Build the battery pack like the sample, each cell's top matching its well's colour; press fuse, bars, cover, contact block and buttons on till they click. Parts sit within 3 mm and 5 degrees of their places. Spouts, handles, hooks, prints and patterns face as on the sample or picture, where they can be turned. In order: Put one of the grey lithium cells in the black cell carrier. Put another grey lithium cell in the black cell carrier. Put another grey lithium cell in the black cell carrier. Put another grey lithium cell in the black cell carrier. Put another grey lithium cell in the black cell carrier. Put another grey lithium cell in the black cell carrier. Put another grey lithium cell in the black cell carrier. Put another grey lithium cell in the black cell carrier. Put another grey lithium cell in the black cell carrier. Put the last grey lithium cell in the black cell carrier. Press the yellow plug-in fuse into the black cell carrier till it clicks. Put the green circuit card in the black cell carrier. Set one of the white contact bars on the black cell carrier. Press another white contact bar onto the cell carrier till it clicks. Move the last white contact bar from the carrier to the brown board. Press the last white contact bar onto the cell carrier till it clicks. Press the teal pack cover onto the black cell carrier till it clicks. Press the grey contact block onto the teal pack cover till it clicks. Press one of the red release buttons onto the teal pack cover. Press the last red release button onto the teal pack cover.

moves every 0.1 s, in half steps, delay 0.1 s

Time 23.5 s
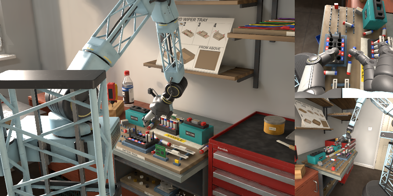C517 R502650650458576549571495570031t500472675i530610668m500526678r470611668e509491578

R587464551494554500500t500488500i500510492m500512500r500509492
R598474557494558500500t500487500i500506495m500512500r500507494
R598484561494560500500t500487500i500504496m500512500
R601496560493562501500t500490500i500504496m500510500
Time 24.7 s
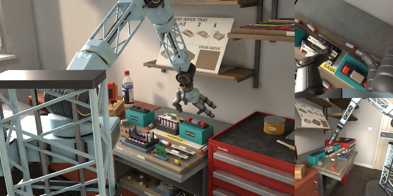C517 R553652681512587549595505469074t500451675i530625656m500548678r470624657e500498594

R521532517484518502500
R517532516483516504500
R517532516483516504500
R520536515481518505500
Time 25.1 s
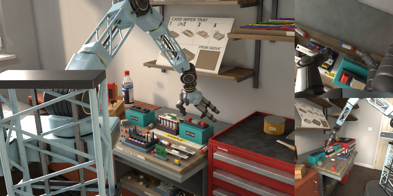C517 R558659685513592537590505456074t500451675i530625656m500548678r470624657e487508610

R516542513477522510500
R510546513471522512500
R510542508474520511500
R507532505480516507500
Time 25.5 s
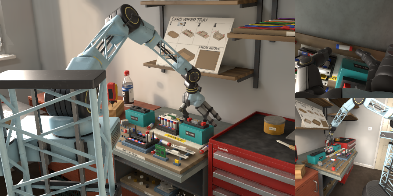C517 R561668687510598518582502443074t500451675i530625656m500548678r470624657e477527625

R502516501
R500506500497502501500
hold
hold
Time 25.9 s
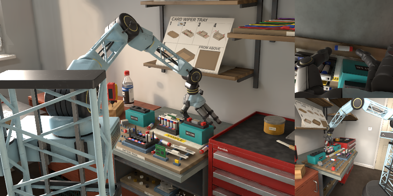C517 R562671687509599511579500438074t500451675i530625656m500548678r470624657e475536629

hold
hold
hold
hold
R498510499
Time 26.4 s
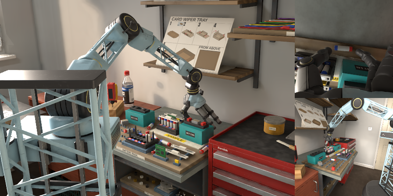C517 R562671687509599511579500438074t500451675i530625656m500548678r470624657e475536629

R498520499499500497500
R500526500
R499522502t500502500m500498500
R500516500t500505500m500495500
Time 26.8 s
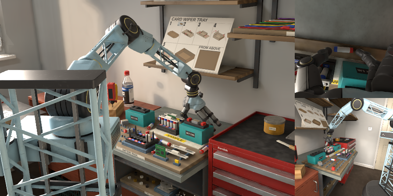C517 R562675687510599510579499438074t500451675i530625656m500548678r470624657e475539630

hold
R500502500t500505500m500495500
Rt500505500m500495500
Rt500505500m500495500
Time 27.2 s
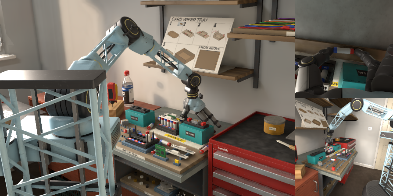C517 R562677687510599510579499438064t500455675i530625656m500543678r470624657e475540630

Rt500500501m500499500
Rt500506499i500497503m500490498r500498502
Rt500512498i500493506m500479496r500493506
R500494500t500518496i500493506m500472493
R501468498t500518496i500492506r500492506
R502438496502498494500t500520496i500492506m500473493r500492506
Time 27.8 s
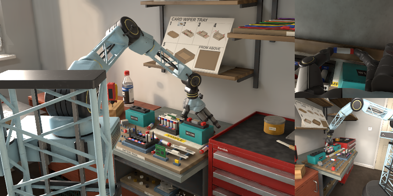C517 R562677687510599510579499438059t500457676i530620661m500540678r470619661e475540630

R503424486509492482500i500492506r500492506e462422482
R502426473516486470500i500492505r500492505e456400471
R498436458517486468500i500492505m500472493r500492505e458400466
R492444449515490474500i500492505r500492505e468410461
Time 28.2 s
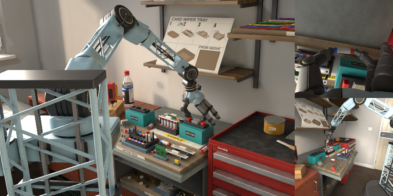C517 R563662685521596518582494443058t500458676i530611668m500540678r470610668e469525626

R487448443511492479500i500492505r500492505e479414455
R476444421508496486500i500492504r500492504e471416454
R469442401505500493500e457424457
R462454392502504501500e467430454
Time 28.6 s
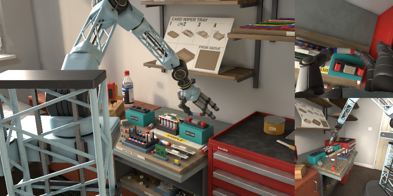C517 R560650672534589529583486447058t500458676i530601674m500540678r470601674e464505616

R461472389497506507500i500496502r500496501
R463490384494508510500
R462502381491508511500
R462512381491510511500e501472470
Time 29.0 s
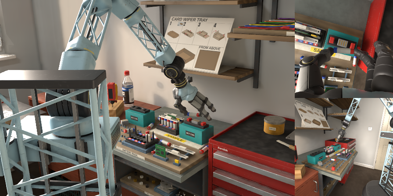C517 R552643648533590527581487443058t500458676i530596676m500540678r470595676e460490605

R463518384490510513500e505480478
R465526384490508515500e512488486
R465532384490508515500e519496490
R469542386490510515500e529508499
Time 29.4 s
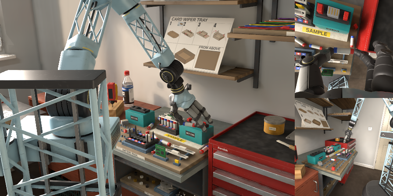C517 R544646622527594519578490438058t500458676i530595676m500540678r470594676e462484599

R473552392489508517500e539520509
R481568408491506518500e555542524
R491582427493504517500e563560536
R498586452495502513500e563572543
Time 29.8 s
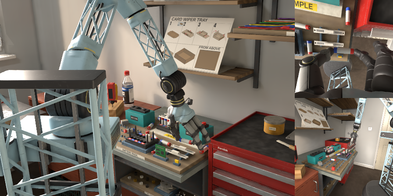C517 R539657599517598512575495434058t500458676i530595676m500540678r470594676e471488600

R499580471497500507500e552572543
R499564487498500504500e533560535
R500544494t500513498m500480496
R500522500t500504499m500494499
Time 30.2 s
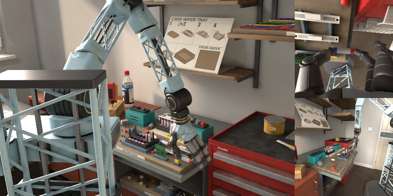C517 R538674592511599509575498434058t500458676i530595676m500540678r470594676e481503609

Rt500499500m500501500
hold
Rt500499500
Rt500499500m500500499
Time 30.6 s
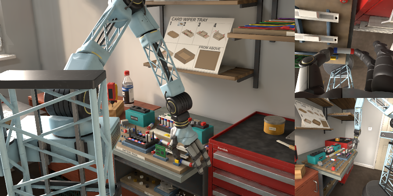C517 R538677591510599509575498434062t500457675i530595676m500542678r470594676e482506610

Rt500496500i500502499m500503500r500502499
Rt500492500i500512493m500507500r500512494
Rt500490500i500517491m500507500r500517491
Rt500491500i500517490m500504500r500521488
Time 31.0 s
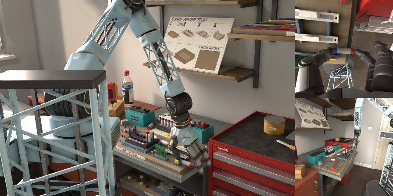C517 R538677592511599509575498434067t500454675i530597675m500545678r470597675e482506610

Ri500516489r500515490
R500486500t500504500i500515488m500496500r500515489
R500456500499502502500t500510500i500511491m500492500
R501440498500510504500t500512500m500489500r500506495
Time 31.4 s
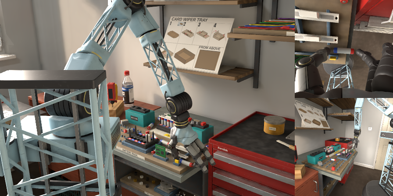C517 R538676592511599509575498434078t500447675i530618662m500548678r470619662e482505610

R504448495500520511500t500512500m500488500e486462475
R506464496500528517500t500512500m500488500e486488498
R508480497500538522500t500511500m500488500e496508509
R509490495498544525500t500511500m500488500
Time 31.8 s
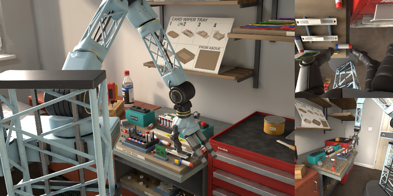C517 R539665591505600508565503424052t500460676i530624657m500536678r470624657e479496604

R510500491499550528500t500511500m500495500
R509506493501556530500t500504500m500496500
R510512491500558532500t500504500m500498500
R510514491499558534500m500495499r500499501e558548506
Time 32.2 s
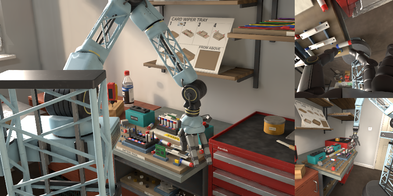C517 R540664590488599509532513406031t500471676i530624657m500526678r470625657e484502607

R510516491499560534500t500507498i500495504m500487496r500495505e562548501
R510516491500560532500t500502500i500501500m500499500r500501500e566544492
R510518491502558533500m500503501r500501499e571542484
R510518491502558531500e571542479
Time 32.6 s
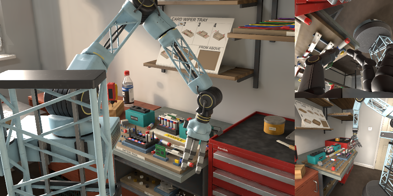C517 R542667588470594517484513402019t500475675i530622659m500517676r470622659e497512607

R507520492501556530500r500501499
R507518494501552529500r500503497
R505514493501542524500
R507510494501532518500r500503497
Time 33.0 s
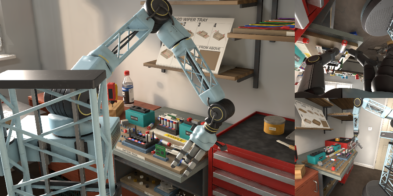C517 R543671587460586532444505417026t500474675i530624657m500524678r470622659e511520603

R502506496501520509500r500503497
R501502498
hold
hold
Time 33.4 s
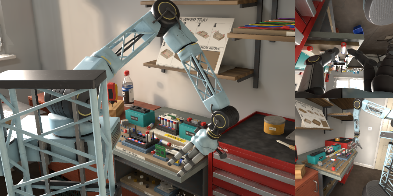C517 R544673587459582539431500428026t500474675i530624657m500524678r470622659e516523600

hold
R500510500
R503520499499498502500
R503526499
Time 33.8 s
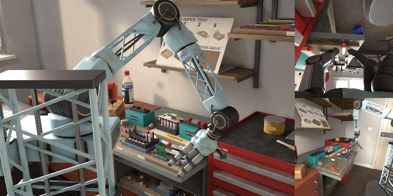C517 R544673587459582539431500428026t500474675i530624657m500524678r470622659e516523600

R502524501t500501500m500499500r500502498
R500516500t500504500m500495500
hold
R500502500t500504500m500495500r500503497
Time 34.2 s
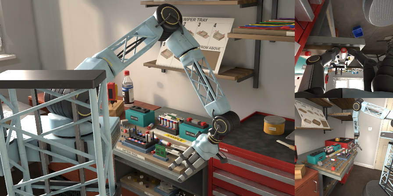C517 R544678587458582538432499427022t500476675i530624657m500521678r470621660e519527600

Rt500504500m500495500
Rt500504500m500495500
Rt500501500m500499500
Rt500505498i500498502m500491496r500502498
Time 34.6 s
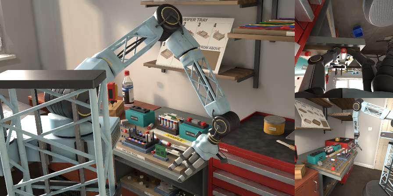C517 R544678587458582538432499427015t500479676i530624657m500518679r470621661e519527600

Rt500511496i500493506m500481492r500499501
R500494500502500501500t500516493m500474487r500495504
R500466500i500492506m500476489r500493505e487478499
R497436503503496497500t500516494i500492506m500476489r500492506e471452497
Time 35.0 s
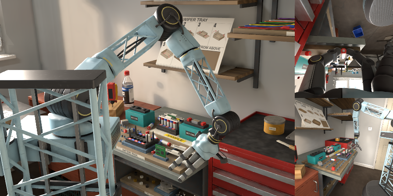C517 R544677587457582539432499427012t500480675i530619662m500516677r470617663e519527600

R488420514511482494500i500492506r500492506e466434488
R481422527522470489500i500492505r500492505e469432481
R476436538531460487500i500492505r500495503e476444479
R469450546536452485500i500492505e484456481
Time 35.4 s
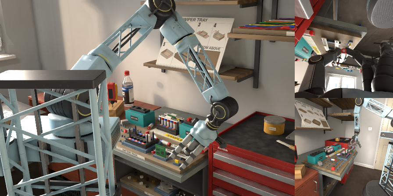C517 R542663590457580541441509420012t500481675i530611668m500516677r470609669e512515598

R467460549540446482500i500492505r500496502e490466481
R467466549542446482500i500492505m500475489r500495503e493474484
R468470547542448482500
R468472547542448482500r500495502
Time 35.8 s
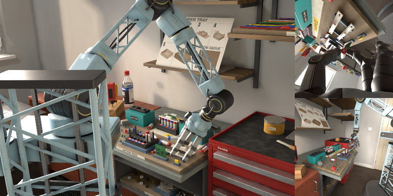C517 R534653601449573546482543411012t500481675i530600674m500516677r470603673e509507594

R467472549542448482500
R465476548540448482500
R464478546542450482500r500496502
R462478545544450481500e494492498
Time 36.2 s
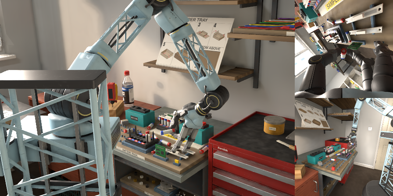C517 R526647611441567545522567429012t500481675i530598675m500516678r470599675e508503592

R461482543544452481500
R457486541544452481500
R457490537546454482500
R458492535549456481500
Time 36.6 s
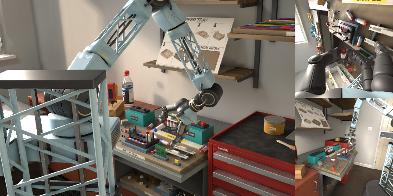C517 R517643621433560544552580469012t500481675i530598676m500516678r470595676e507501591

R458494535550456484500
R458496535550454484500
R458498535550454484500e503512508
R459500533547454485500e501514513
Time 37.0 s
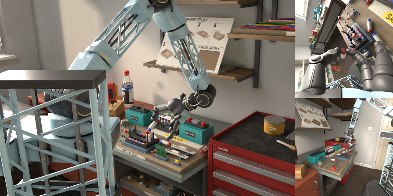C517 R508642628426553541564575518012t500481675i530598676m500516678r470595676e508501590

R459502533547454485500e504516512
R459506531549454485500e504516512
R459512527547454485500
R458516524546452486500
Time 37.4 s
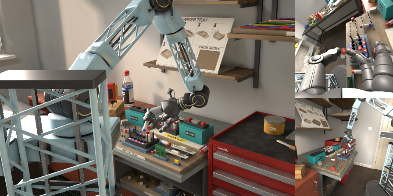C517 R499643634419548532557553563012t500481675i530598676m500516678r470595676e508504593

R466524519545452486500
R478534513545452486500
R494538504541454484500
R507538499536458485500
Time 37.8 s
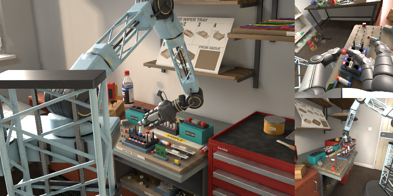C517 R492649637414548518531521593012t500481675i530598676m500516678r470595676e510510596

R512532496529468486500
R512524496522476489500
R507512499
R503504499503496497500
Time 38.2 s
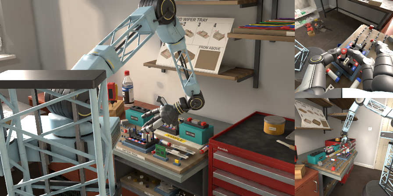C517 R495655637416553509511499599012t500481675i530598676m500516678r470595676e512515598

hold
hold
hold
hold
R501502498499500497500
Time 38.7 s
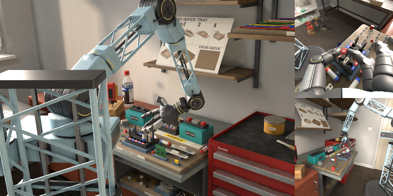C517 R495656637416554509510499599012t500481675i530598676m500516678r470595676e512515598

R501504498498500495500
R499506497499500493500
R500506496500500494500e487492506
R502506496
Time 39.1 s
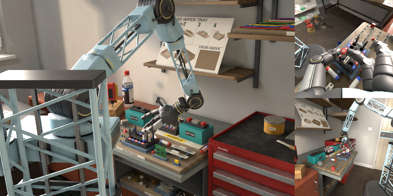C517 R495657636418557509510499599012t500481675i530598676m500516678r470595676e511514598

R500508500501500498500
R500508500
R500508500
R500508500
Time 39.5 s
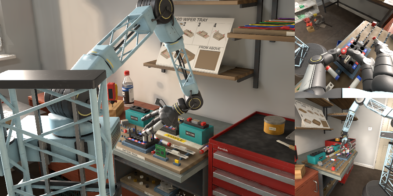C517 R495659636419558509510499599012t500481675i530598676m500516678r470595676e510514599

R500508500
R500508500
R500508500
R500506500
